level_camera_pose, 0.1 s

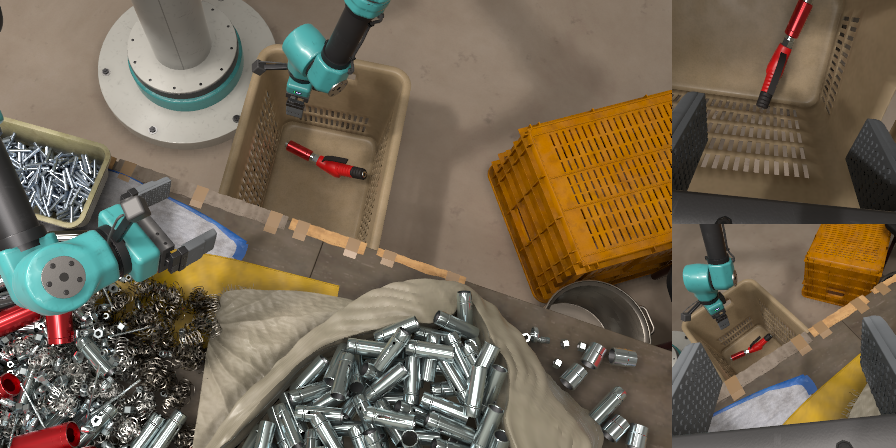R -192 880 297, 70 41 58, 66 -8 -75, 94. L -53 1404 779, -10 99 1, 24 2 97, 94. Camera 1828, 2 95 31, 100 -2 0
R452720324570541558566492425094 L487851445490599501524502597094

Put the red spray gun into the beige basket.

L487841445490599501524501597094
